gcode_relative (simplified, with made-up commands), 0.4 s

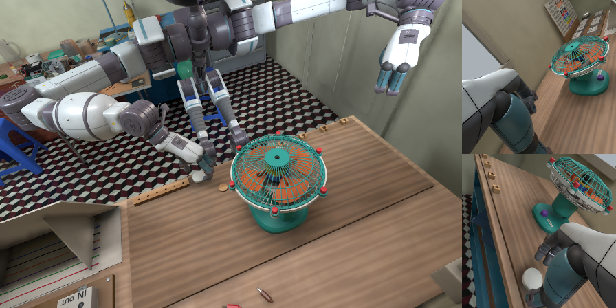R 622 -195 860, -1 0 -100, 71 70 -1, 60, tips 22 18 154, 33 99 155, 9 98 155. L 783 320 1060, 12 -12 -99, -70 70 -17, 44, tips 22 14 152, 30 -52 79, 7 -50 80. Base. Camera 1143 -180 1454, -67 14 -73, 35 93 -13

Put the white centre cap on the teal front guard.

T1 G91 G1 X0.3 Y0.0 Z-18.5 A0.0 B0.0 C0.0 S60.1
